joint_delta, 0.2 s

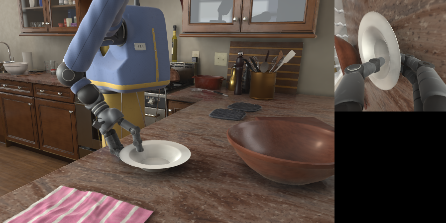R joints 116 13 140 118 69 -22 -62, 710 -468 40, 63 31 -71, -64 -30 -70, 25, tips 0 -25 177, 15 23 178, -15 23 178. Torso joints 767. Camera 1487 -969 425, -74 62 -25, 64 77 1

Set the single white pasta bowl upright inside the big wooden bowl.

R498494499501497494506499t500500500i500500500m500500500 T501
